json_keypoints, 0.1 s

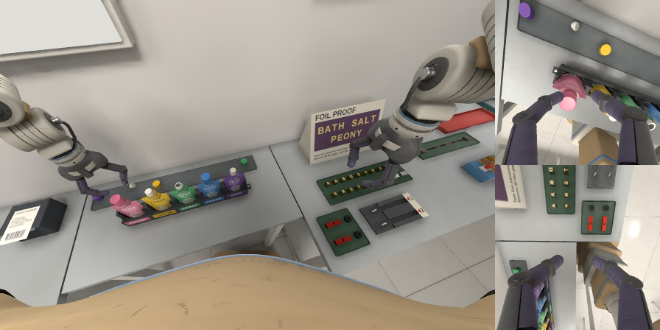R 307 -277 300, 0 0 -100, -96 -26 0, 41, tips 0 -29 146, 0 28 147. L 325 414 188, 0 -1 -100, 64 -76 0, 40, tips 0 28 146, 0 -28 147. Base. Head 0 55. Camera 88 1 646, 57 0 -82, 0 -100 0
{"right": {"points": [307.6, -276.2, 420.3, 336.6, -268.7, 300.2, 278.2, -284.8, 300.4], "thumb": [0.0, -28.8, 146.3], "index": [0.0, 28.4, 146.5]}, "left": {"points": [325.3, 415.0, 308.1, 344.1, 391.4, 188.2, 305.5, 437.2, 188.1], "thumb": [0.0, 28.5, 145.8], "index": [0.0, -28.1, 146.8]}, "base": [0.0, 0.0, 0.000], "head": [0.001, 0.959]}

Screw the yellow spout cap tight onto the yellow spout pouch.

{"right": {"points": [308.5, -276.4, 420.0, 337.4, -268.8, 299.9, 278.8, -284.9, 300.1], "index": [0.0, 29.0, 146.9]}, "left": {"points": [361.8, 408.0, 301.5, 388.1, 394.8, 181.3, 334.5, 421.4, 181.6], "thumb": [0.0, 28.9, 145.7], "index": [0.0, -27.8, 146.7]}, "head": [0.002, 0.959]}
